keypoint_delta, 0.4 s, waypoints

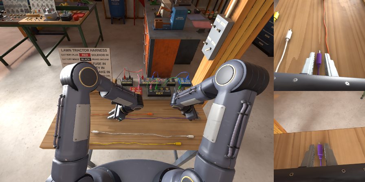R 373 659 372, 72 69 0, 0 0 -100, 22. L -163 659 374, -72 69 4, 6 0 100, 22. Base. Head 0 49. Camera 692, 0 75 66, 100 0 0

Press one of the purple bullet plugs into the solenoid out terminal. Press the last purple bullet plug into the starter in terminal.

R496524499512487502513487502 L504523499488488501489488501 B500500500 E499500
